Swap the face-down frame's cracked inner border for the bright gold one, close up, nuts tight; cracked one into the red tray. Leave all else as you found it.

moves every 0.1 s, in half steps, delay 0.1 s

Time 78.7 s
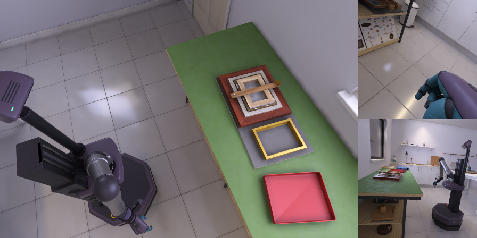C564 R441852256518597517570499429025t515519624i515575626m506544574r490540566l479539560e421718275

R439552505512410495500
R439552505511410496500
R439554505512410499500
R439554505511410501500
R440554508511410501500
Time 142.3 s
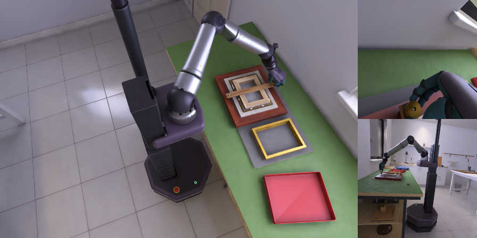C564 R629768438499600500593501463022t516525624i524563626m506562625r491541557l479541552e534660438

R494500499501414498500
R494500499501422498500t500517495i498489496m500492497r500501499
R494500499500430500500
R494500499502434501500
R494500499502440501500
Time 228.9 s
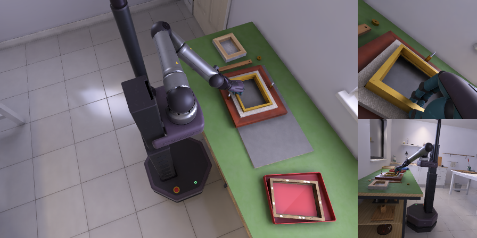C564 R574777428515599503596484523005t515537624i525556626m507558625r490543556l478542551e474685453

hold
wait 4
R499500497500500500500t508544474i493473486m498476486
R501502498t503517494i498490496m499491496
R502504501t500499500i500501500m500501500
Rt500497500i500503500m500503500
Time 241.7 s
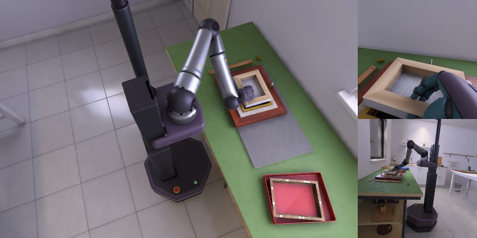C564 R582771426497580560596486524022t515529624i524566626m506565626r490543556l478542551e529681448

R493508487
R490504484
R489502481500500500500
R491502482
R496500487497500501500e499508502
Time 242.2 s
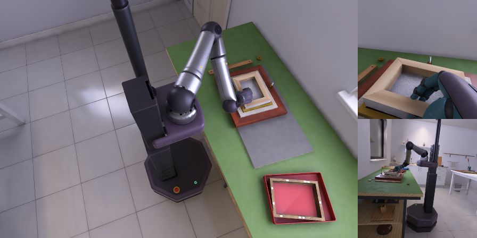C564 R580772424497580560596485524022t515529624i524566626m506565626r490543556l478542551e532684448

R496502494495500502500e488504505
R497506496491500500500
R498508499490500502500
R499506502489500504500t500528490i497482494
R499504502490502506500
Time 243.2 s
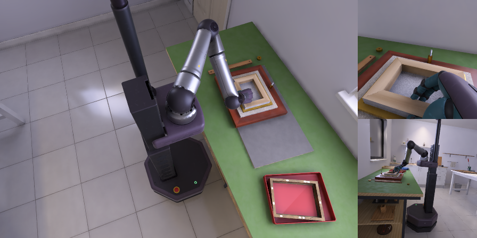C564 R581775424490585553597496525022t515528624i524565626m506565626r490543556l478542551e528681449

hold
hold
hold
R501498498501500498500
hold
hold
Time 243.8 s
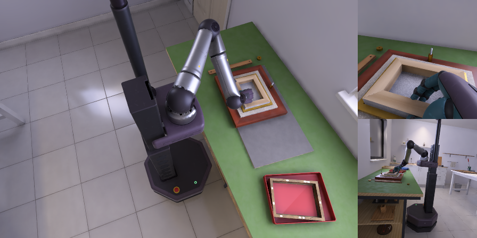C564 R581775424488584553597498525022t515528624i524565626m506565625r490543556l478542551e529680448

hold
hold
R499498497
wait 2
R499498497500500500500
hold
R499498497501500498500
hold
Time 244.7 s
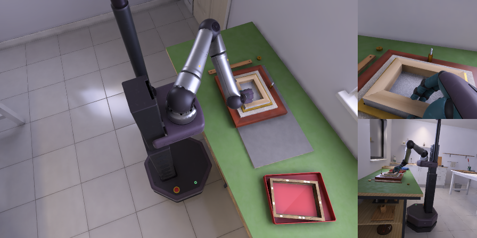C564 R581775424488584553597498525022t515528624i524565626m506565625r490543556l478542551e529680448

hold
R499500497500500500500t501525492i498485495m500487494
R500502500t500511497i499494498m500494497
R500506500t500499500i500501500m500501500
Rt500497500i500503500m500503500
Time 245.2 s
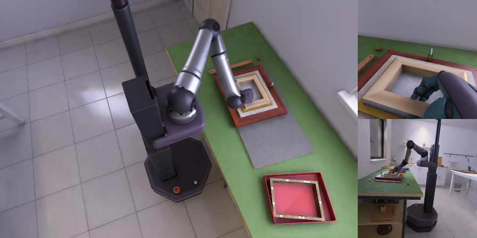C564 R581775424488584553597498525024t515528624i523567626m506566626r490543556l478542551e529680448

Rt500495500i500504500m500504500
R499506502t499489500i500509499m500510499r500500503l500499503
Rt499488501i500507500m500507500r500499503
Rt498489501r500498507l501498506
Rt497490500r500499504l500499504
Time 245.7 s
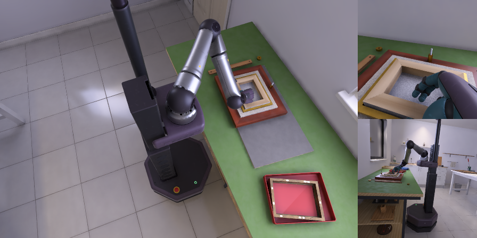C564 R582775424488584553597498525039t517521624i523575626m506575625r490541560l478540554e529680448

Rt496490500r500499503l500500503
R495502497499500497500r500500502l500500502
R495492497t495492501r500500502
R495480497r500500502
R496462512496510498500t500503501r500500502l501500501e452456507
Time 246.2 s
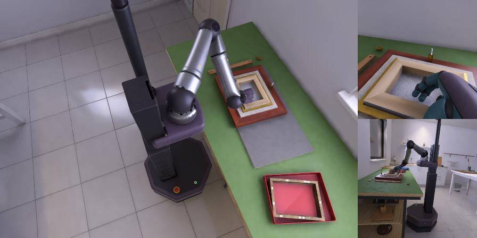C564 R581774425489584553597497525049t513511624i523576626m506575626r490541564l478540558e528679448

R494452529494522499500t502506500e412428509
R490460555487540500500t502506500e359412509
R485476573480554499500m501500500r500500501e317420503
R483490586477564502500e310430491
R483496592476568503500e337438476
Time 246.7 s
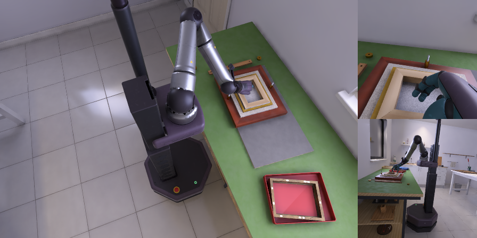C564 R581768436503589545600498497043t515518625i523576626m506575626r490541566l479540559e500664449

R482500594475570505500l500499501
R482502597476570508500
R482504601475572510500
R484506606475576514500
R484508615475580519500
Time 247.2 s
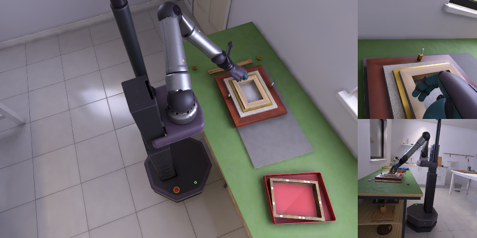C564 R578769456516596523585499447043t515518625i523576626m507575626r490540566l479539560e487655445

R484510615478582522500
R484512615483580525500
R486520607485576526500
R491530598489572526500
R492542581493560523500
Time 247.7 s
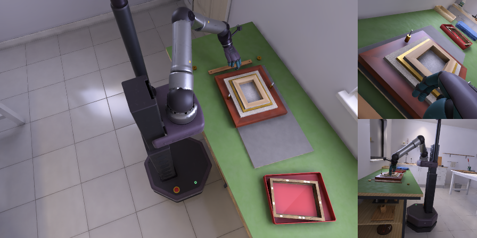C564 R575772480507600502541499409043t515518625i523576626m507575626r490540566l479539560e505672452

R495552549496538516500
R496552521
R497536501
R499518497
hold
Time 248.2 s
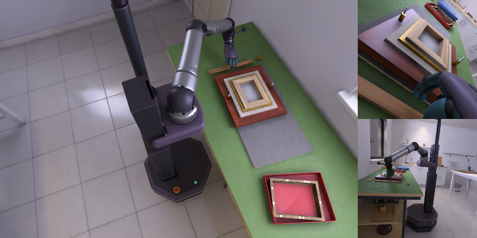C564 R574781486500600500526500403043t515518625i523576626m507575626r490540566l479539560e515686453

hold
R499500497
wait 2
R516498504
R536498509500498500500
R550498512500496500500
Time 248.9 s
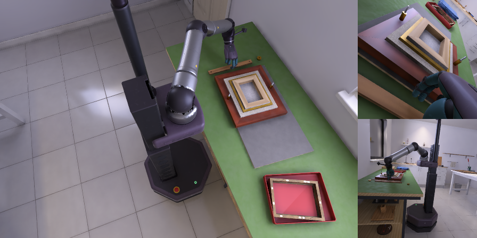C564 R576781487500600500526500403043t515518625i523576626m507575626r490540566l479539560e517688453

R548498511
R533498506
R515498501
hold
hold
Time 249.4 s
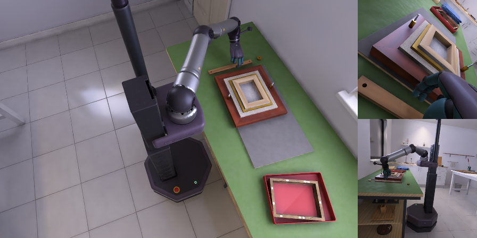C564 R584781489500600500528500404043t515518625i523576626m507575626r490540566l479539560e523693452

hold
R487498495
R473498491
R457498487
R450498484
R452498485
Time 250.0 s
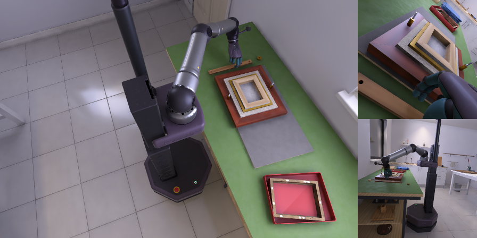C564 R579782488500600500528500404043t515518625i523576626m507575626r490540566l479539560e518688453

R461498485
R476498490
R488498494
hold
hold
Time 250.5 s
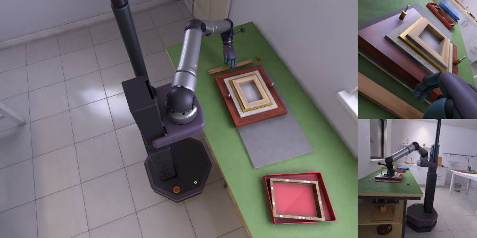C564 R573782486500600500528500404043t515518625i523576626m507575626r490540566l479539560e513685454

R517498502
R537498507
R551498510
R548498511
R532498507
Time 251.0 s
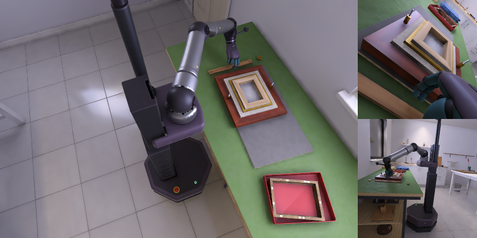C564 R580781488500600500527500404043t515518625i523576626m507575626r490540566l479539560e520689453

hold
hold
hold
hold
R488498494
R474498489
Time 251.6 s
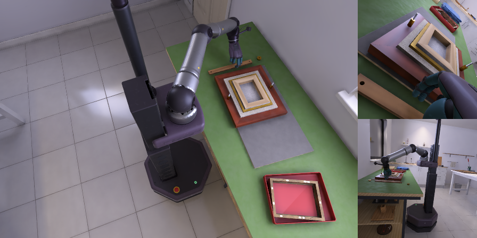C564 R582782488500600500527500404043t515518625i523576626m507575626r490540566l479539560e521691452

R458498485
R450496484
R453496483
R460496486
R474498489
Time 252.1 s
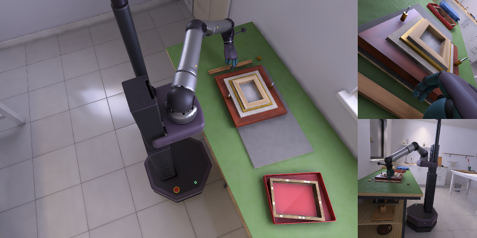C564 R573781486500600500528500404043t515518625i523576626m507575626r490540566l479539560e513684454

hold
hold
hold
R506508501
R514518503
R519530503
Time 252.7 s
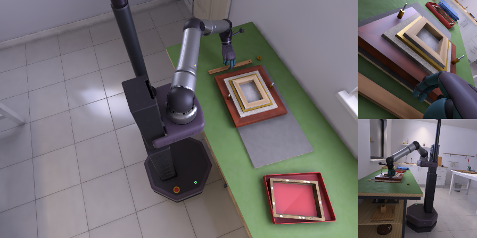C564 R572782485500600500528500404043t515518625i523576626m507575626r490540566l479539560e513685454

R517536502
R512534499
R504526500
R501514498
hold
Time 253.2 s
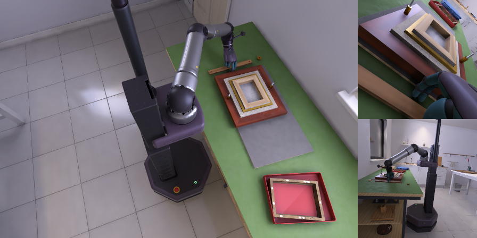C564 R575789486500600500528500404043t515518625i523576626m507575626r490540566l479539560e516691454

hold
Rt500505500i500494500m500495500
hold
Rt500506500i500494500m500494500
Rt500506500i500494500m500494500
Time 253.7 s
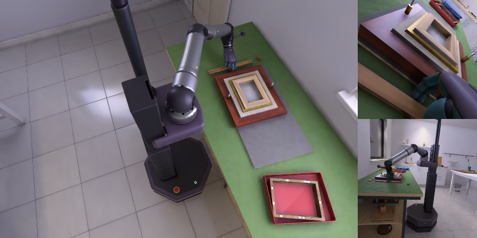C564 R575789486500600500528500404035t514521625i524571626m507570625r490540566l479539560e516691454

Rt501506500i500494500m500495500
Rt501506500i500493500m500494500
Rt500506499i500492499m500494499
Rt500507499i500492499m500499499
Rt500504499i500498499m499498499
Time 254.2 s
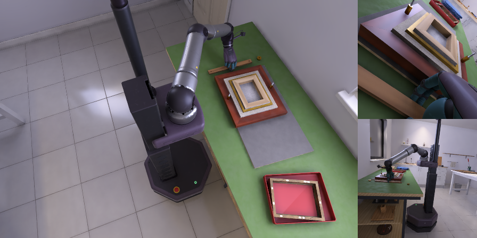C564 R575789486500600500528500404025t515524625i524564626m507565625r490540566l479539560e516691454

Rt501509498i499497499m499496499r500500499l500501499
Rt501514497i499494498m499494498r500500497l501500497
Rt502516496i499492498m500493498
Rr500500497l501500497
R498500495i499493498r500500497l501500497
R498494495r500500497
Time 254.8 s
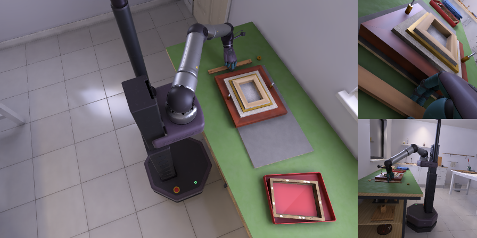C564 R575789486500600500528500404023t515525625i524563626m506564625r490540562l479539556e516691454

R498486495r500500497l500500498
R499476497r500500497l500500498
R499464497
R499456497r500501498l500501498
R499452497
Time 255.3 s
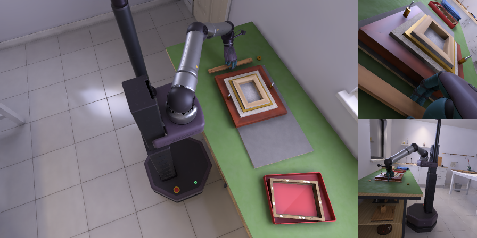C564 R575784486500600500528500404023t515526624i524564626m507564626r491540558l479539553e515687454

R499456497
R498468499r499501499l500501499
hold
hold
Rt501515496r500501499l500501499
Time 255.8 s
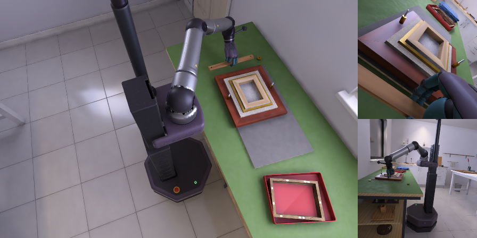C564 R575778486500600500528500404023t515526624i524564626m507564626r490542556l478541551e514683453

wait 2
R500484496
R502470492
R508460475
R515458454
R525458425499500502500
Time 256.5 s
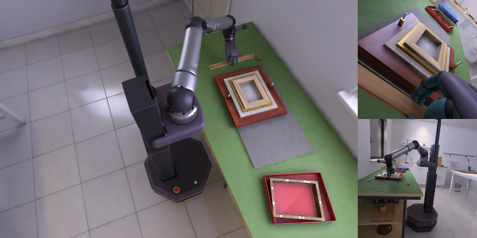C564 R576774484500600500528500404023t515526624i524564626m507564626r490542556l478542551e513678452

R532458406
R539458392499502502500
R540460386
R542462382497502501500
R541464379497502501500
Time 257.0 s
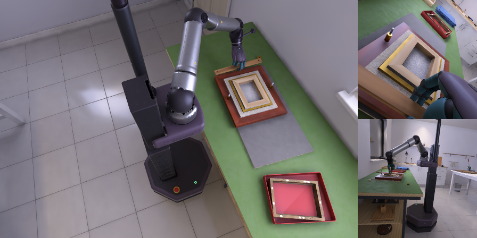C564 R583766464499600500527500404023t515526624i524564626m507564626r490542556l478542551e514663447

R544464379497502501500
R544466379497502501500
R541470384499502502500
R536478393499502502500
R527498415
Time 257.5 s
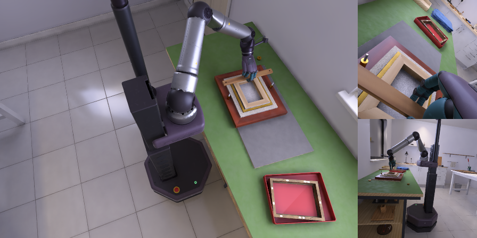C564 R593759438497600498526499403023t515526624i524564626m507564626r490542556l478542551e518653440

R518518442498502499500
R509532469498502499500
R503532486
R501522494
hold
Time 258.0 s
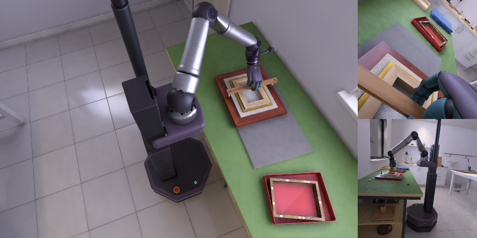C564 R596763429497600498525498403023t515526624i524564626m507564626r490542556l478542551e522655441

R499502497
hold
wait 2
R496502498501500498500
R496504498
R496506498
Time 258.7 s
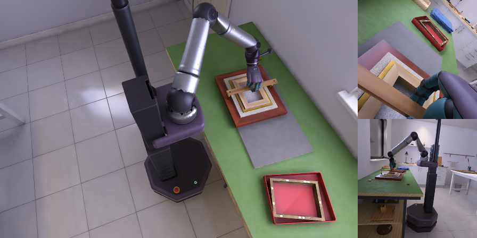C564 R596764429498600498525498403023t515526624i524564626m507564626r490542556l478542551e522656441

R499506497t501514497m500492497r500501500
hold
R501502498
R502500501
hold
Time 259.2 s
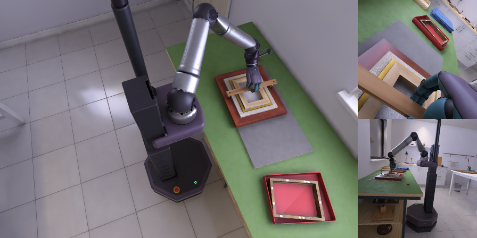C564 R596766429498600498525498403023t515525625i524563626m507564626r490543556l478542551e522656441

R503500499
hold
R497504496
R496508496
R496512496
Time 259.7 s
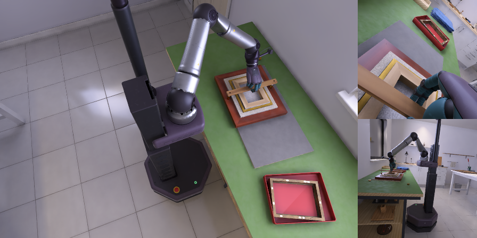C564 R596766429498600498525499403023t515525625i524563626m507564626r490543556l478542551e522657442

R497512496
R499514497
R499514497
R499512497
R499498497
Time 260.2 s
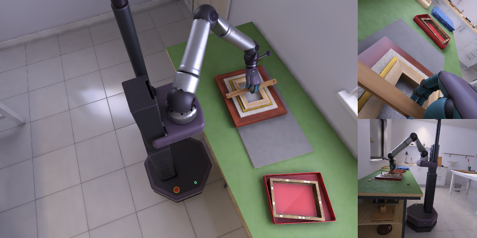C564 R596769429498600498525498403023t514525625i524563625m507564625r490543556l478542551e523659442

hold
hold
hold
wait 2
R498488499
R498476499
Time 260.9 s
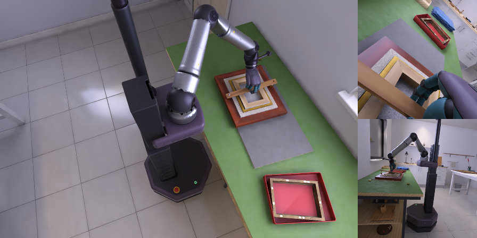C564 R596769429498600498525498403023t514525625i524563625m507564625r490543556l478542551e523658442

R498468499t502515496m499493497
R499470497
R499480497
hold
hold
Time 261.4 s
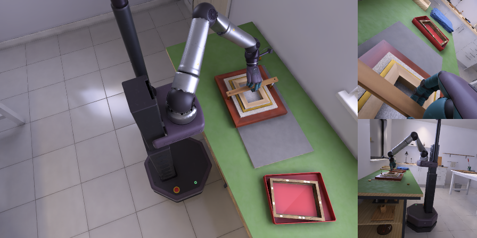C564 R596764429498600498525499403023t515525624i524563625m507564625r490543556l478542551e521655441

hold
R499498497499500502500
R501496498499500506500
R502498496500500509500
R504498497499500511500
R502500496499500511500
